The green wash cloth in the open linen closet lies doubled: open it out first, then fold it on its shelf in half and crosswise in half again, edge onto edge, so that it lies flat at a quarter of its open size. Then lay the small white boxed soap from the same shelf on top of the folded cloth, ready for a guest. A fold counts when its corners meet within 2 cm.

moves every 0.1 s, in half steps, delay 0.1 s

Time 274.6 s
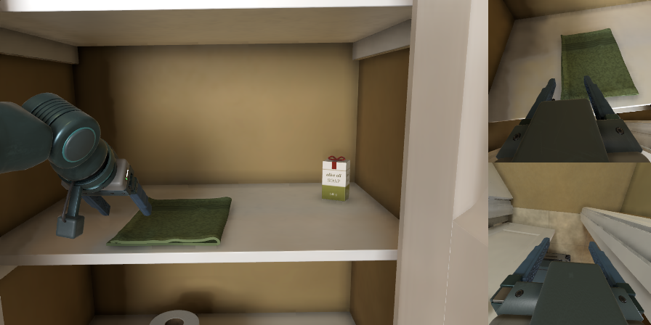C510 R591572176501600500501500400080e566509175 L452547409505560580600500494058e439509336

L547504574496524500500
L549506571496526500509
L547508561493526501500
L539514550490524502500
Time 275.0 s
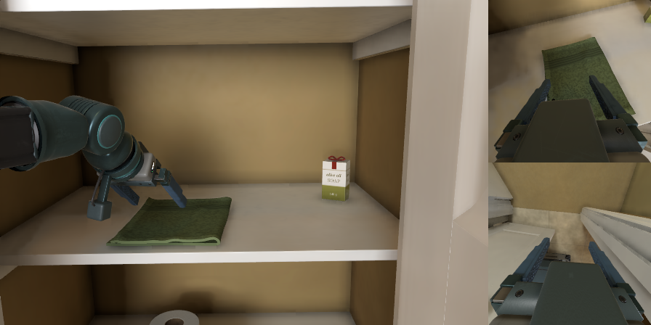C510 R591572176501600500501500400080e566509175 L463549425519563575597500476079e442509354

L523524532483516503500
L509532513478508505500
L502530501480504506500
L499520497484500506500
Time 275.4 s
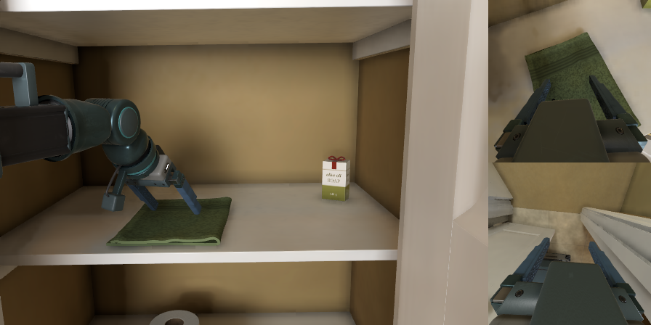C510 R591572176501600500501500400080e566509175 L466555429522573564595500468079e444509365

L498510499489500504500
L498504499
hold
hold
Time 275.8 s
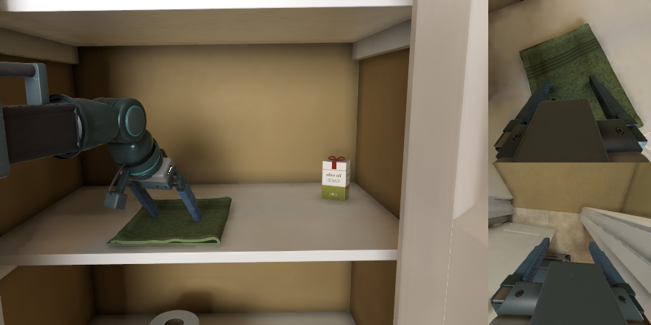C510 R591572176501600500501500400080e566509175 L466557429521577561595500468079e444509367

hold
L501498498500492500500
L503498499500482500500
L506498501500472500500
L508498501500468500500
L510498502500466500500
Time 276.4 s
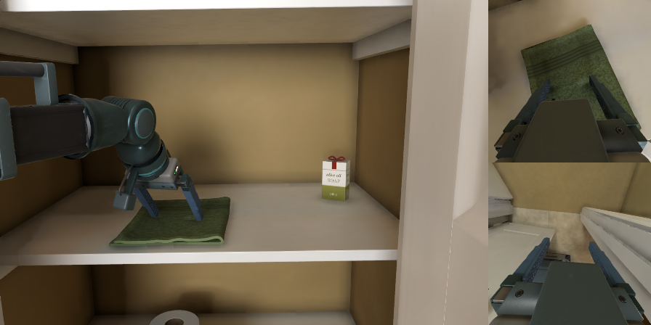C510 R591572176501600500501500400080e566509175 L467557429512576563598500482079e451509366

L508498501500464500500
L510498502500464500500
L510498502500464500500
L510498502500464500500
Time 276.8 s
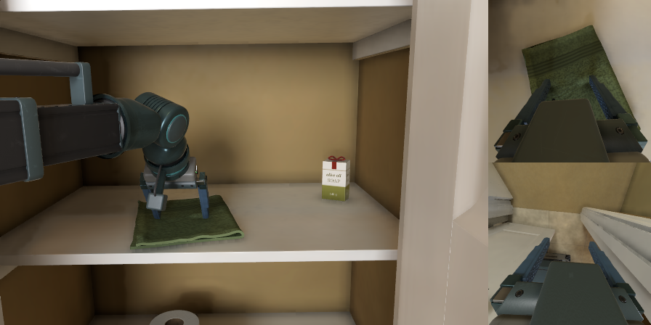C510 R591572176501600500501500400080e566509175 L469557430496576564600500506079e462509367

L510498502500464500500
L510498502501466498500
L510498502500466500500
L508498501500464500500
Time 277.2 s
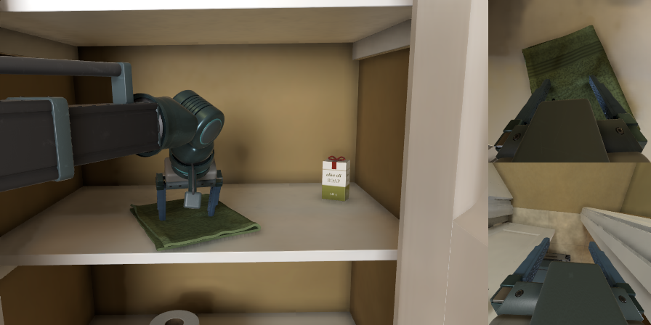C510 R591572176501600500501500400080e566509175 L471557430480577561595500531079e472509370

L510498502500464500500
L510498502500464500500
L510498502500466500500
L508498501501466498500
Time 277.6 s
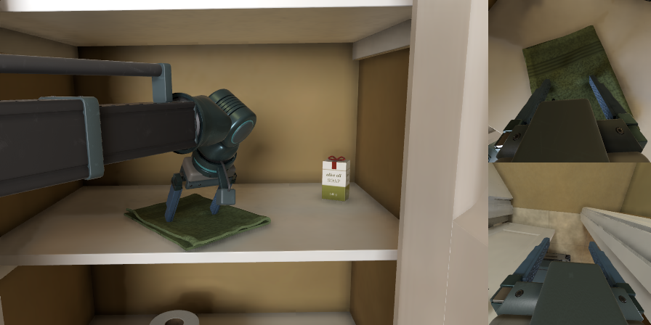C510 R591572176501600500501500400080e566509175 L473557431465577554584500554079e483509376

L509498500501466498500
L510498502500464500500
L510498502500464500500
L510498502500464500500
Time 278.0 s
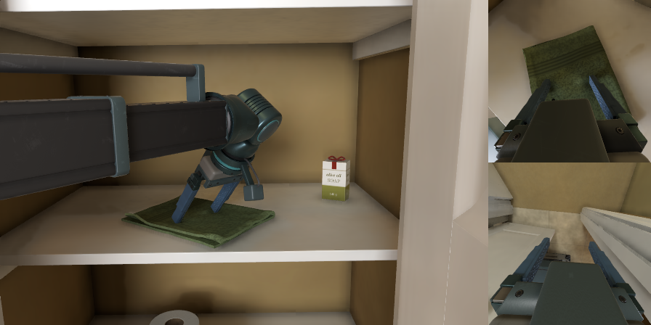C510 R591572176501600500501500400080e566509175 L476557431453577544568500573079e492509383

L508498501500466500500
L510498502501466498500
L511498500501464498500
L511496500500464500500
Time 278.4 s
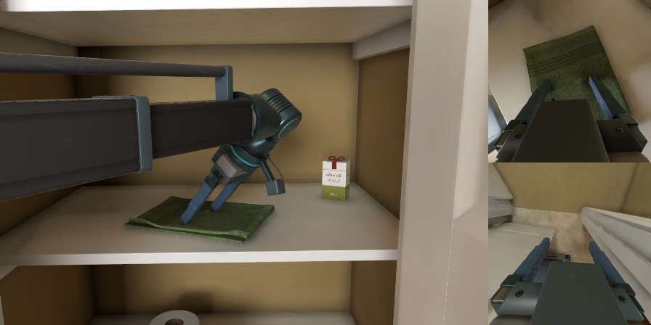C510 R591572176501600500501500400080e566509175 L478557431444577531548500588079e499509392

L510496502500466500500
L508498501501470498500
L504498500501476498500
L502496501500484500500
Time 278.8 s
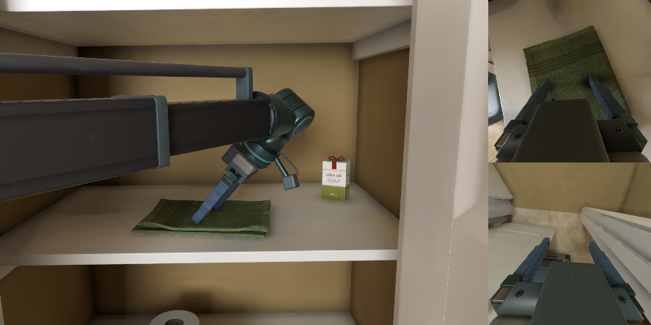C510 R591572176501600500501500400080e566509175 L480557432438577517527500596079e504509400

L502494501
L500478500503498512500
L498460499505500522496
L492460494507508523500
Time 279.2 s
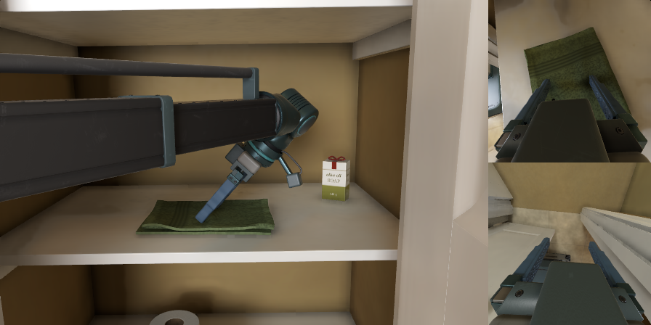C510 R591572176501600500501500400080e566509175 L480555432433572515522500597079e509509401

L482466487506520516492
L475476482505528509500
L473486481502532505495
L472490480501534503500
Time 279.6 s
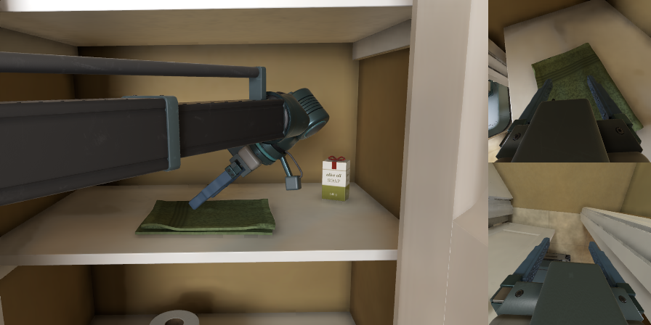C510 R591572176501600500501500400080e566509175 L477550429429564528537500593066e505509389

L472492480502536501496
L472494480500536500500
L471494482500534500495
L471494482500534500500
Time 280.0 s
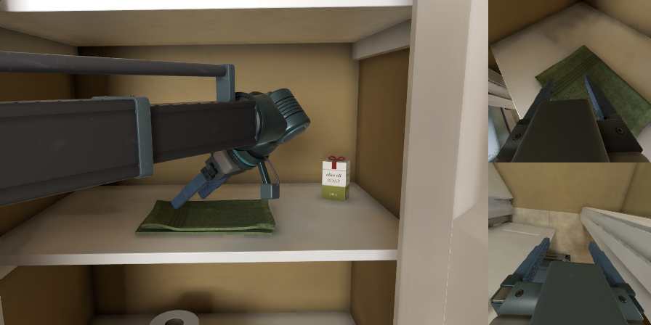C510 R591572176501600500501500400080e566509175 L471549426438563546560500580057e493509374

L473494481500534500496
L473496481501534498500
L473496481501534498496
L472496479500534500500
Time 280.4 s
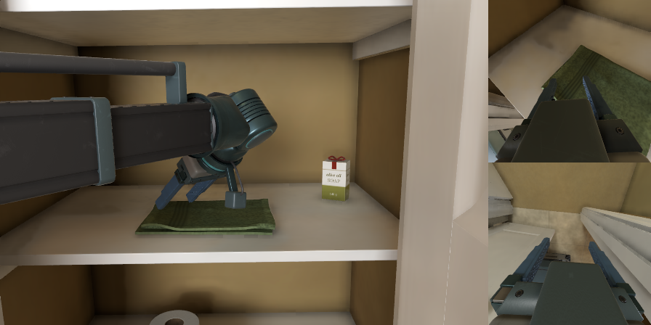C510 R591572176501600500501500400080e566509175 L465549422451563561578500563049e479509361

L472496480500534500497
L472496480500534500500
L473498481500534500497
L473498481500534500500
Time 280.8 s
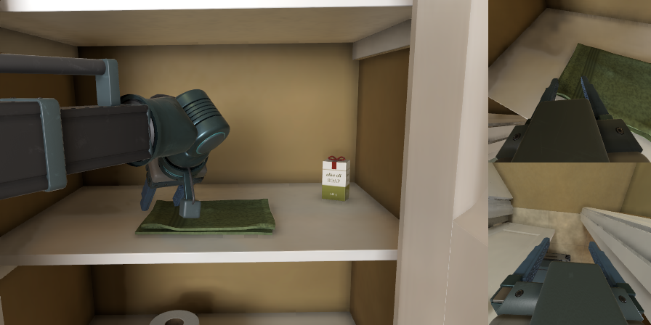C510 R591572176501600500501500400080e566509175 L460549418468563571591500541043e464509351

L472498480499536497497
L472498479499534497500
L474496479500534500500
L477496483500530500500
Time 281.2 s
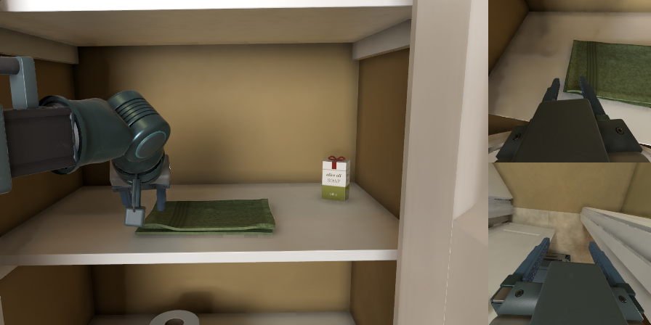C510 R591572176501600500501500400080e566509175 L454549414487563577599500516040e448509342

L480496486500524500500
L488496492500514500500
L494496495500506500497
L497498497500502500497
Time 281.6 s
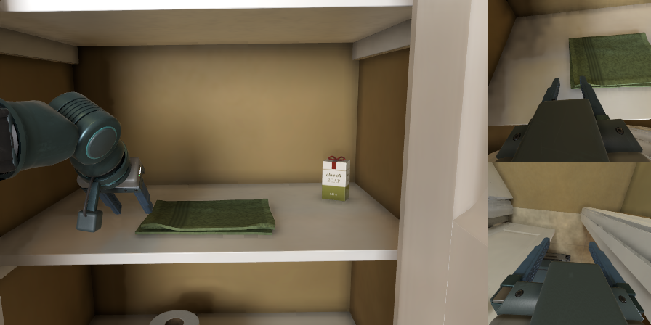C510 R591572176501600500501500400080e566509175 L451548412499563578600500501040e441509339

L498498499500502500497
L498498499500500500497
hold
hold
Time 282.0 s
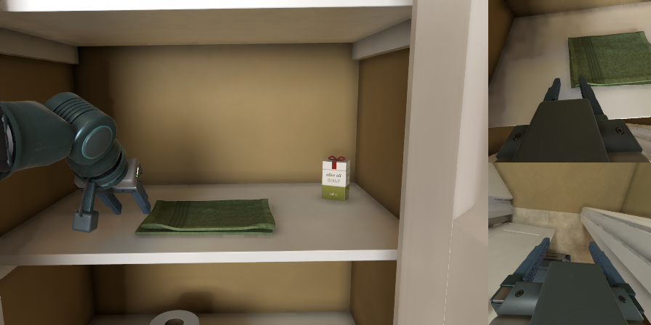C510 R591572176501600500501500400080e566509175 L451549411499563578600500501037e441509339

hold
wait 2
L505500513499502493500
L510502526496502485500
L512512532490502482500
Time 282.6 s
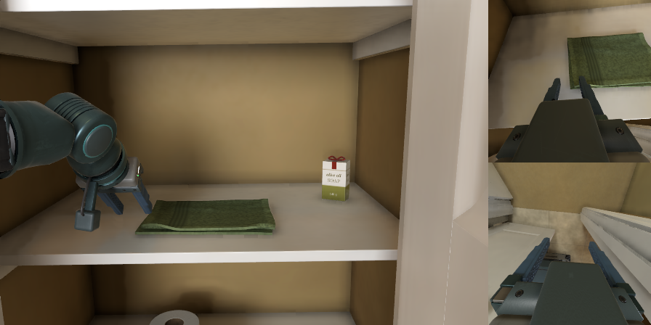C510 R591572176501600500501500400080e566509175 L452549414503564577600495500037e440509342

L509522528483502484500
L505528518478502490500
L502528505479502497500
L499522497483502499500
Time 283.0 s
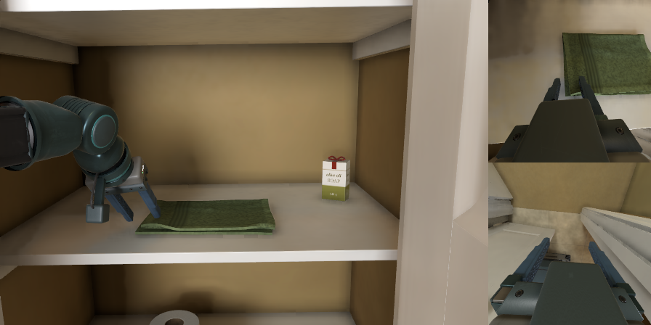C510 R591572176501600500501500400080e566509175 L454555418509573568599488500037e439509352

L499514497487502499500
L498508499493502501500
L498502499497500501491
L499498497498500499500
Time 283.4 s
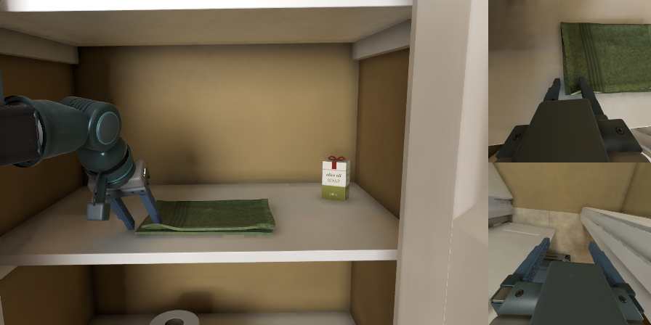C510 R591572176501600500501500400080e566509175 L454558418510577563599488500037e439509355

L501498498500500500482
L504498500
L507498499500500500473
L507498499
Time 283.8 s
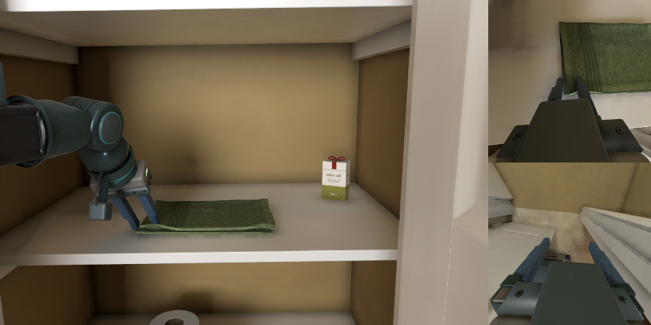C510 R591572176501600500501500400080e566509175 L455558418510577563599488500012e440509355

L505498498500500500494
L507498499500500500495
L509498500
L511500500
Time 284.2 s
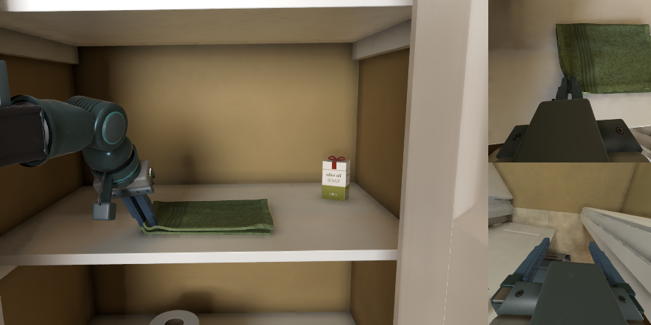C510 R591572176501600500501500400080e566509175 L456557418510577563599488500006e442509355

L509500500
hold
L503498499
hold
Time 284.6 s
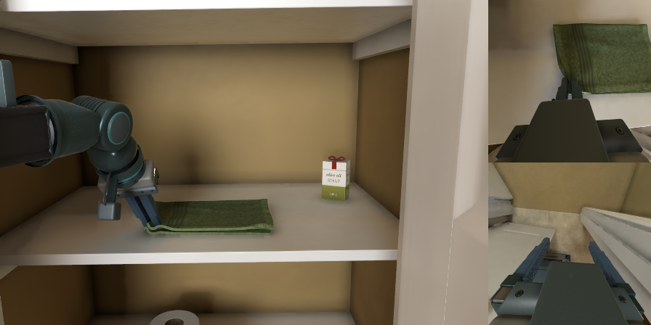C510 R591572176501600500501500400080e566509175 L458557418510577563599488500006e443509355

hold
L500500500498500499490
hold
hold
hold
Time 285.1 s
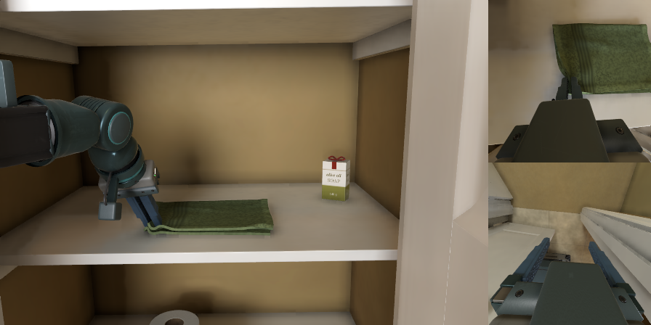C510 R591572176501600500501500400080e566509175 L458557418510577563599487500006e443509355

hold
hold
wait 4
L501488503506498505500
L506478507515494511500
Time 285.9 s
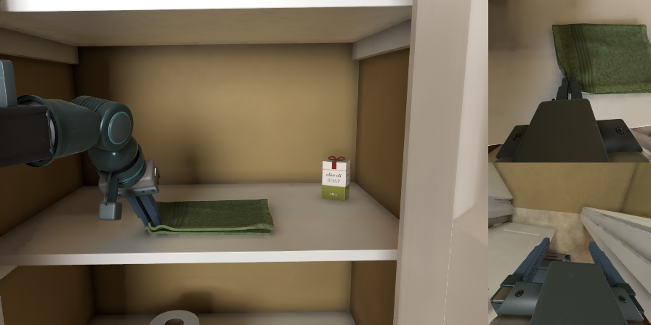C510 R591572176501600500501500400080e566509175 L458557419509576565599488500005e443509354

L509466513522488514500
L515456520526484516500
L525458527524480515500
L532464530518474515500
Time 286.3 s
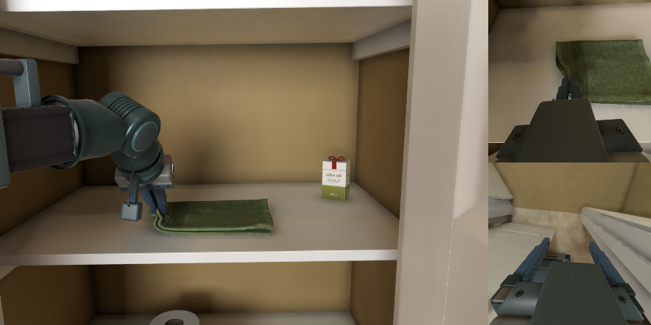C510 R591572176501600500501500400080e566509175 L462550423493565576600499510005e454509352

L537474534512468512500
L540480533507468510500
L546484530505470509500
L553484524501474512500
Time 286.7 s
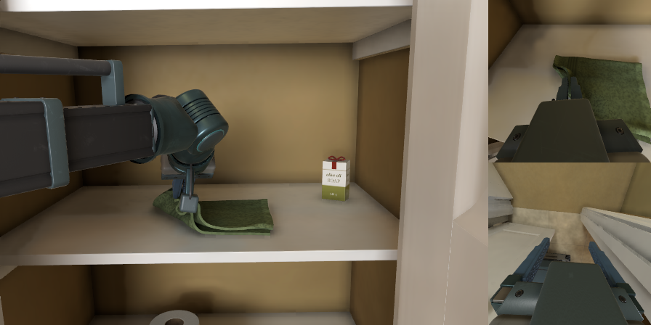C510 R591572176501600500501500400080e566509175 L471546430472559576595505531005e475509361

L561486517500480515500
L564488509498490514500
L557490495496506514500
L549492480493522515500
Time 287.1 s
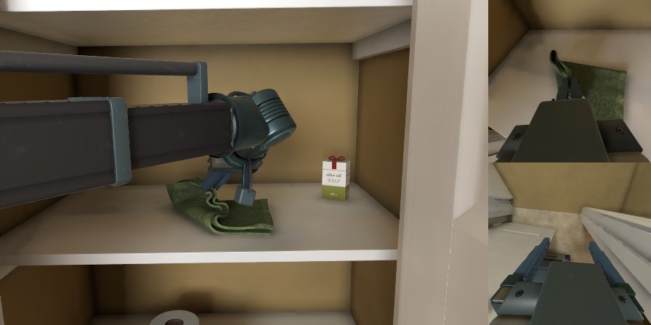C510 R591572176501600500501500400080e566509175 L485544432461556573591516537005e493509366

L540494470494532513500
L533494467495534511500
L531494461497536512500
L530494459497536512500
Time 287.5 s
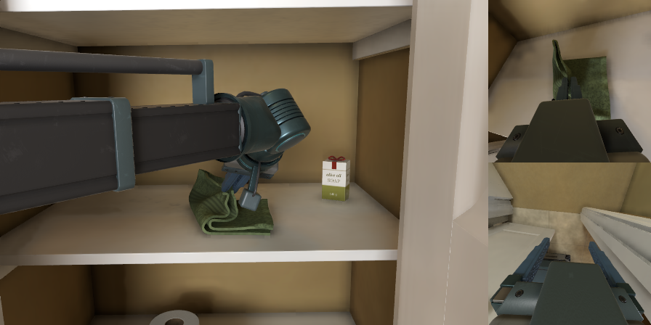C510 R591572176501600500501500400080e566509175 L493544425474555579596525514005e492509356

L525496459498530510500
L518498464498524505500
L511498476498516504500
L503496488499508502500
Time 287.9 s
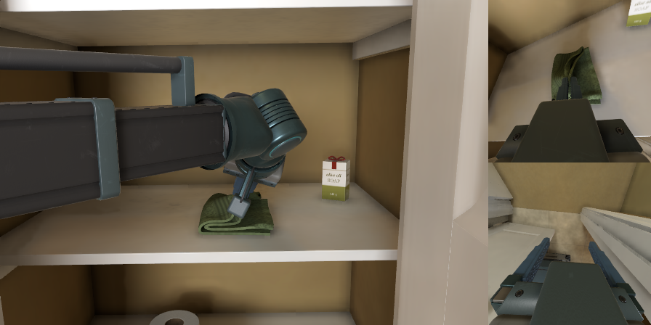C510 R591572176501600500501500400080e566509175 L497544418485555582595531497005e489509348

L500498496
hold
hold
L506496501499500502500
L515496500500500504500
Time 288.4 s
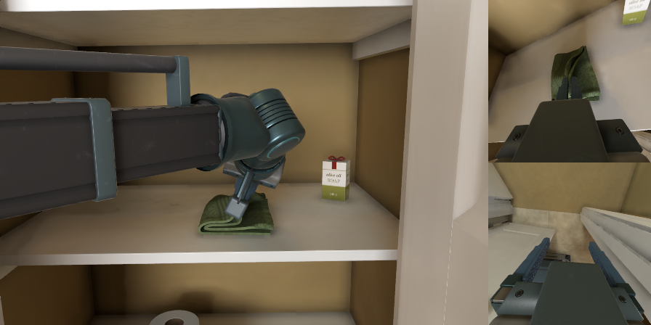C510 R591572176501600500501500400080e566509175 L498544418486555582595531496005e490509348

L518500499495500511500
L515504500492498518500
L511510500486494522500
L507516499481490522500
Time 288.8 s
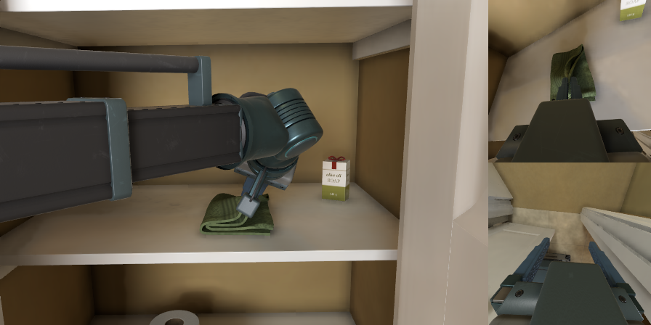C510 R591572176501600500501500400080e566509175 L502545418479557580592540496005e498509351

L505516498479490521500
L503514497479488521500
L503512497477486521500
L503510499478486519500
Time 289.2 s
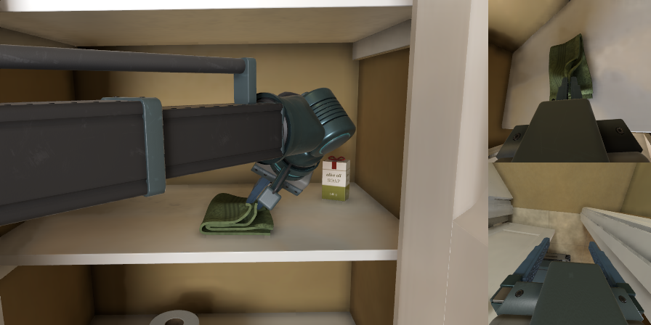C510 R591572176501600500501500400080e566509175 L503549418464563568585553496005e509509358

L503506499482488516500
L501502498485488513500
L501500498490492507500
L498498499495496502511
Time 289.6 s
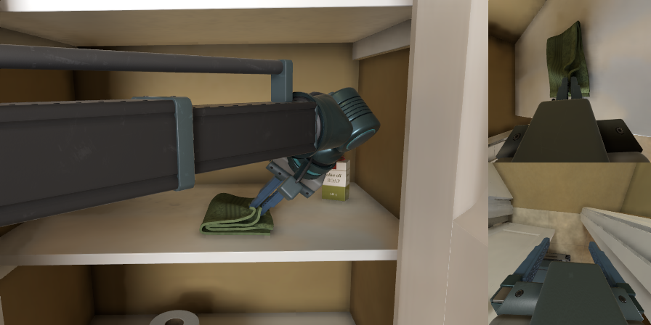C510 R591572176501600500501500400080e566509175 L504551418451567556579561496005e516509365

hold
L499494502
L503494499
L505494498502500501512
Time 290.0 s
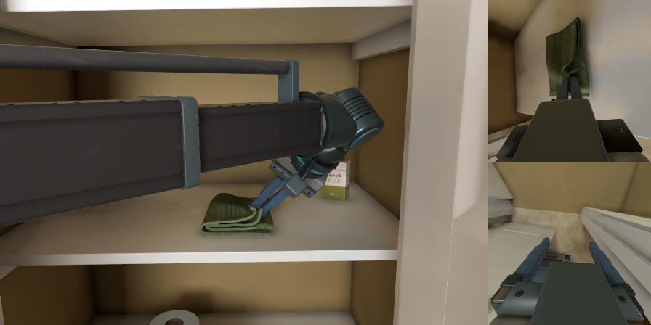C510 R591572176501600500501500400080e566509175 L504552418450567555579561496014e517509366

L503490497508504497500
L501486498514510493505
L499480497521516488500
L501474498524518485505
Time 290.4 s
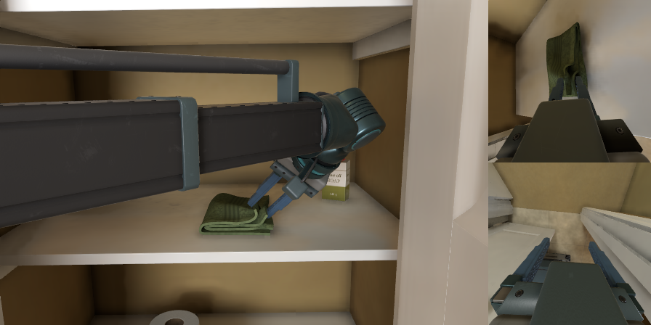C510 R591572176501600500501500400080e566509175 L505550418455565562581559497024e513509360

L503472499526518481500
L507474499523516478500
L509482495520510472500
L510492487513504466504
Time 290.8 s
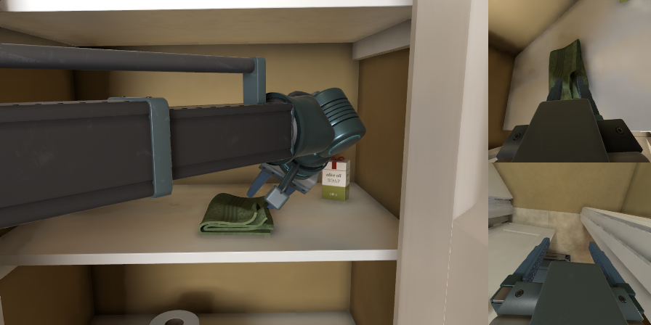C510 R591572176501600500501500400080e566509175 L506546418473558577588547496029e504509351

L513498477508500464500
L515500467506498463500
L519500458503496464500
L519500454502494466500
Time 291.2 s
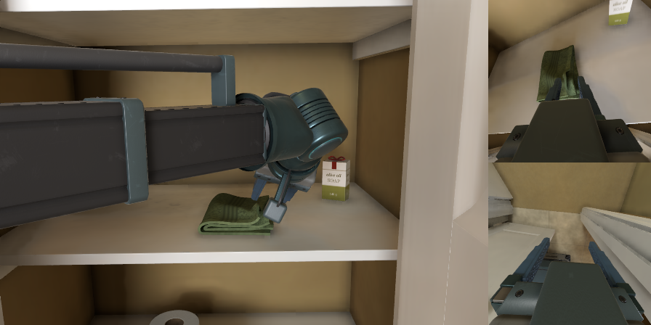C510 R591572176501600500501500400080e566509175 L509546412488558580597522499033e498509343

L517498457501492468500
L512496464501494474500
L507496479500496485500
L502496490501498494500
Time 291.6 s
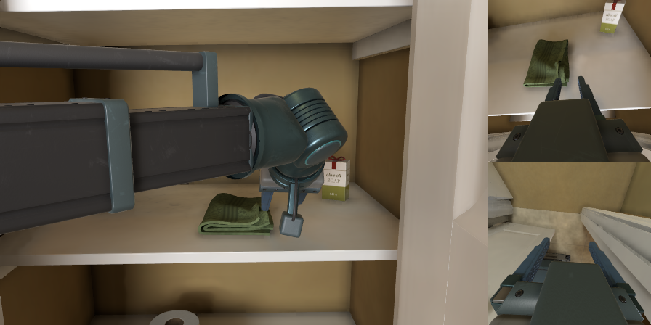C510 R591572176501600500501500400080e566509175 L513546404496559581600502503033e496509336

hold
L499496497
hold
hold
hold
